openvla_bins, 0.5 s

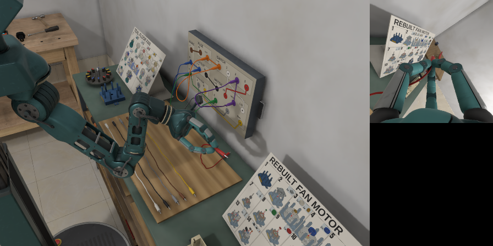R 79 65 842, 76 55 -35, -50 15 -85, 3, tips 0 -9 153, 8 4 153, -10 6 153. Base. Camera 1766, 2 -77 -63

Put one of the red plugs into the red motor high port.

143 75 84 94 131 98 1 128 128 128 128 128 128 128 128 128 128 128 128
